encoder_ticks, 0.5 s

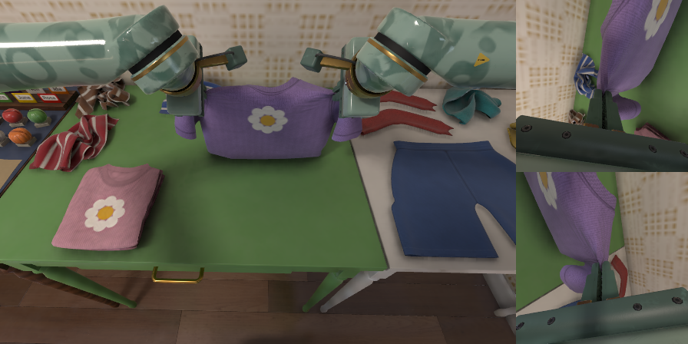R joints 112 42 -99 119 -155 91 -34, 577 -158 1027, 70 -1 -71, 71 0 70, 4. L joints 107 34 -93 115 -160 98 -35, 580 114 1028, 71 0 -71, -71 0 -71, 3. Torso joints 274. Base. Head 0 52. Camera 168 0 1302, 61 0 -79, 0 -100 0
3319,2523,919,3397,286,3088,1665,4,3265,2437,985,3355,233,3167,1647,3,274,0,0,2048,2049,2640

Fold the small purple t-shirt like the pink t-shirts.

3275,2516,902,3379,260,3060,1685,3,3219,2432,972,3338,208,3141,1661,2,298,0,0,2048,2049,2640
